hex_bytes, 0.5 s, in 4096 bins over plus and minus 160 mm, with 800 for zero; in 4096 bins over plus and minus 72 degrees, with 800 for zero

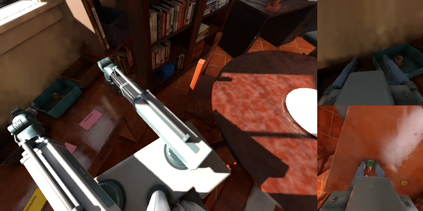R -280 683 517, 0 100 0, -100 0 0, 29. L -690 542 304, -72 40 56, 61 0 79, 80. Camera 695, 0 86 51, 100 0 0

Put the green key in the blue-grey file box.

7FC8007F6800800800BB2807803804800800800000
